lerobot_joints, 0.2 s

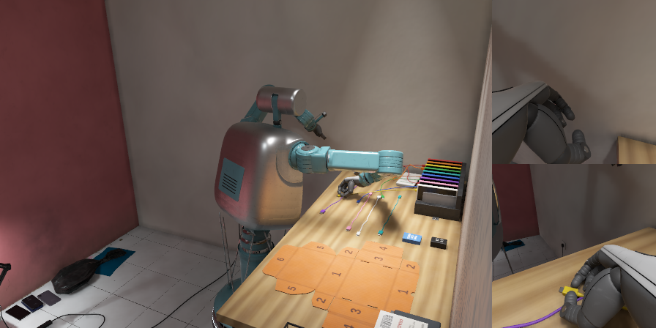R joints 113 57 -124 112 -36 43 142, 386 -145 2, -57 23 -79, 39 92 0, 2, tips 17 33 107, 18 57 108, 6 44 70. L joints 141 31 -112 129 -113 96 -7, 549 153 189, 57 -25 -79, -40 -92 0, 10, tips 17 -29 106, 17 -65 108, 6 -43 74. Torso joints 155. Base. Camera -854 -1411 804, 47 81 -34, 85 -52 -5
{"right_j1.pos": 113.3, "right_j2.pos": 56.6, "right_j3.pos": -124.0, "right_j4.pos": 112.0, "right_j5.pos": -36.4, "right_j6.pos": 43.4, "right_j7.pos": 142.4, "right_grip.pos": 2, "right_thumb_x.pos": 17.4, "right_thumb_y.pos": 33.5, "right_thumb_z.pos": 106.6, "right_index_x.pos": 18.4, "right_index_y.pos": 56.8, "right_index_z.pos": 108.1, "right_middle_x.pos": 6.0, "right_middle_y.pos": 43.6, "right_middle_z.pos": 69.9, "left_j1.pos": 140.7, "left_j2.pos": 31.3, "left_j3.pos": -112.2, "left_j4.pos": 128.8, "left_j5.pos": -113.3, "left_j6.pos": 95.8, "left_j7.pos": -6.9, "left_grip.pos": 11, "left_thumb_x.pos": 17.4, "left_thumb_y.pos": -28.9, "left_thumb_z.pos": 106.5, "left_index_x.pos": 17.4, "left_index_y.pos": -65.1, "left_index_z.pos": 107.8, "left_middle_x.pos": 6.4, "left_middle_y.pos": -43.2, "left_middle_z.pos": 74.3, "t1.pos": 154.7, "forward.pos": 0.0, "left.pos": 0.0, "turn_left.pos": 0.0}

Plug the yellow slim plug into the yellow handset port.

{"right_j1.pos": 113.7, "right_j2.pos": 56.7, "right_j3.pos": -124.0, "right_j4.pos": 112.2, "right_j5.pos": -36.4, "right_j6.pos": 43.3, "right_j7.pos": 142.9, "right_grip.pos": 0, "right_thumb_x.pos": 17.4, "right_thumb_y.pos": 35.6, "right_thumb_z.pos": 105.6, "right_index_x.pos": 18.5, "right_index_y.pos": 54.4, "right_index_z.pos": 107.1, "right_middle_x.pos": 5.9, "right_middle_y.pos": 43.6, "right_middle_z.pos": 68.8, "left_j1.pos": 140.7, "left_j2.pos": 31.3, "left_j3.pos": -112.2, "left_j4.pos": 128.8, "left_j5.pos": -113.3, "left_j6.pos": 95.8, "left_j7.pos": -6.9, "left_grip.pos": 11, "left_thumb_x.pos": 17.4, "left_thumb_y.pos": -28.8, "left_thumb_z.pos": 106.5, "left_index_x.pos": 17.2, "left_index_y.pos": -65.4, "left_index_z.pos": 108.3, "left_middle_x.pos": 6.4, "left_middle_y.pos": -43.3, "left_middle_z.pos": 74.5, "t1.pos": 154.7, "forward.pos": 0.0, "left.pos": 0.1, "turn_left.pos": 0.0}
